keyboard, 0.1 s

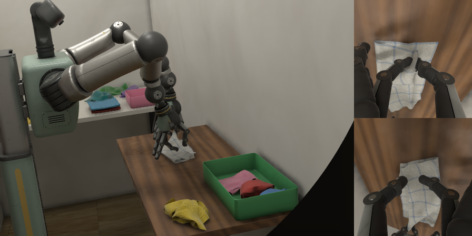R -47 622 1788, 31 95 10, -91 33 -27, 19, tips 0 -19 145, 23 103 129, 0 18 147, -23 102 129. L -75 636 2006, 2 100 0, 96 -2 27, 0, tips 0 8 145, 23 -78 145, 0 -7 149, -23 -88 141. Base. Camera 686, -3 27 96, 100 9 0

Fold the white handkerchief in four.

R> r4 j1 z4 thumb 0 -1 0 L> d4 f3 w1
